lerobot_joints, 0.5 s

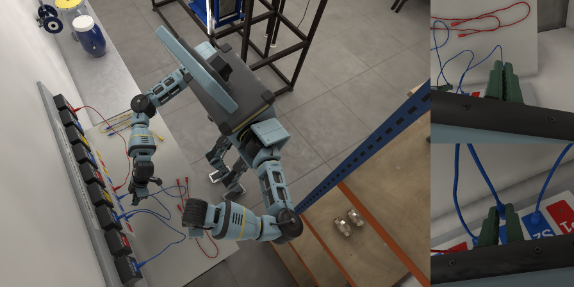R joints 100 1 -92 71 52 -64 82, 611 96 926, 52 21 -83, -1 97 24, 11. L joints 129 71 -84 109 103 -105 16, 428 382 1140, 6 -4 -100, 43 91 -1, 3. Torso joints 454. Base. Camera 452 580 2128, -24 -41 -88, -86 51 -1
{"right_j1.pos": 100.2, "right_j2.pos": 0.7, "right_j3.pos": -91.5, "right_j4.pos": 71.1, "right_j5.pos": 52.1, "right_j6.pos": -64.1, "right_j7.pos": 82.3, "right_grip.pos": 10, "left_j1.pos": 128.7, "left_j2.pos": 70.5, "left_j3.pos": -83.9, "left_j4.pos": 108.8, "left_j5.pos": 102.8, "left_j6.pos": -105.5, "left_j7.pos": 15.6, "left_grip.pos": 2, "t1.pos": 453.9, "forward.pos": 0.0, "left.pos": 0.0, "turn_left.pos": 0.0}

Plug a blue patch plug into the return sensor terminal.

{"right_j1.pos": 101.2, "right_j2.pos": -0.5, "right_j3.pos": -89.8, "right_j4.pos": 65.8, "right_j5.pos": 54.7, "right_j6.pos": -63.3, "right_j7.pos": 77.4, "right_grip.pos": 0, "left_j1.pos": 128.7, "left_j2.pos": 70.5, "left_j3.pos": -83.9, "left_j4.pos": 108.8, "left_j5.pos": 102.8, "left_j6.pos": -105.5, "left_j7.pos": 15.5, "left_grip.pos": 6, "t1.pos": 453.9, "forward.pos": 0.1, "left.pos": 0.0, "turn_left.pos": 0.0}
